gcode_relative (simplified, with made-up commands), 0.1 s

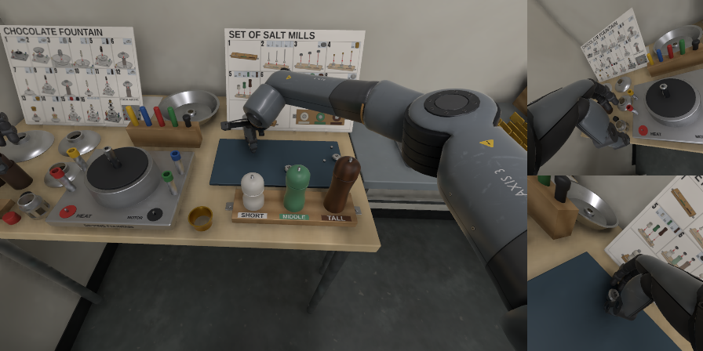R 707 36 887, 1 0 -100, 98 18 1, 32, tips 17 23 123, 26 71 125, 6 71 125, -13 40 67. L 439 445 1106, 0 1 -100, -88 -47 -1, 60, tips 16 -8 124, 27 -85 125, 6 -85 125, -13 -40 66. Base. Head 0 49. Camera 129 1 1395, 66 0 -75, 0 -100 0

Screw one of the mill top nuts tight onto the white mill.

T1 G91 G1 X0.0 Y0.0 Z0.0 A0.0 B0.0 C0.0 S32.2
